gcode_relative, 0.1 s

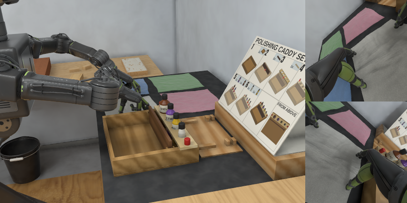R 474 58 22, 0 5 -100, 100 2 0, 96, tips 15 -13 123, 24 106 124, 6 106 126, -10 41 66, -21 39 60. L 474 262 26, 0 -5 -100, -100 0 0, 96, tips 15 12 123, 24 -106 124, 6 -106 125, -10 -40 66, -22 -39 60. Base. Camera 328 -1173 591, 17 91 -39, 98 -21 -5

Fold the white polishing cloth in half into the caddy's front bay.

T1 G91 G1 X-0.2 Y0.3 Z-3.3
T2 G91 G1 X-0.2 Y-0.4 Z-3.6
